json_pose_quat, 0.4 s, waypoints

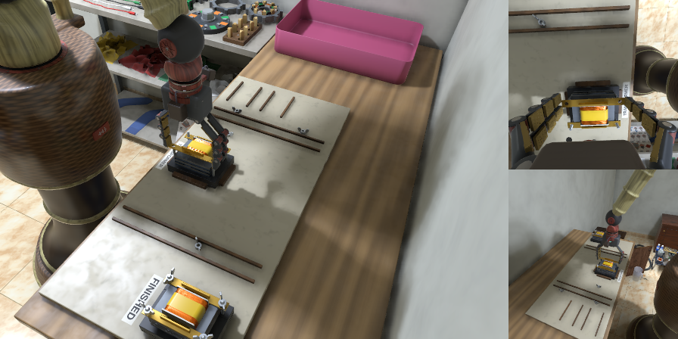R 510 -25 90, 0 0 -100, -100 0 0, 123. Base. Camera 875 -547 692, -26 64 -72, 91 41 4
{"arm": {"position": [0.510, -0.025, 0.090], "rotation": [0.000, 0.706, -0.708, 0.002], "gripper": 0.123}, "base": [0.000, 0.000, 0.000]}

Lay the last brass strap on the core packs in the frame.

{"arm": {"position": [0.510, -0.025, 0.087], "gripper": 0.112}}
